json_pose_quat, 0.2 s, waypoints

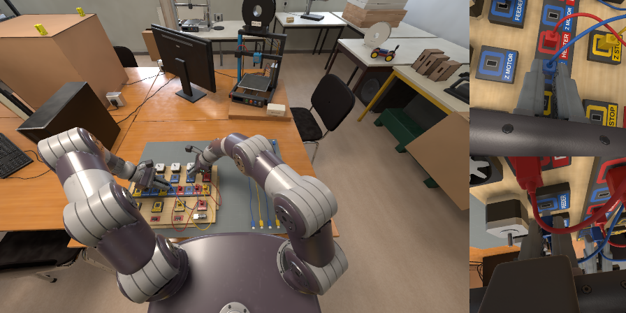R 459 192 89, 0 64 -77, -100 0 1, 14. L 388 297 89, 0 -65 -76, -100 0 -1, 14. Base. Camera 18 0 764, 62 -2 -79, -3 -100 0
{"right": {"position": [0.459, 0.192, 0.089], "rotation": [0.237, -0.663, 0.668, 0.241], "gripper": 0.014}, "left": {"position": [0.388, 0.297, 0.089], "rotation": [0.242, 0.662, -0.665, 0.246], "gripper": 0.014}, "base": [0.000, 0.000, 0.000]}

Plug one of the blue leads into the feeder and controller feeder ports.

{"right": {"position": [0.459, 0.194, 0.083], "gripper": 0.000}, "left": {"position": [0.389, 0.299, 0.084], "rotation": [0.241, 0.662, -0.666, 0.245], "gripper": 0.000}}
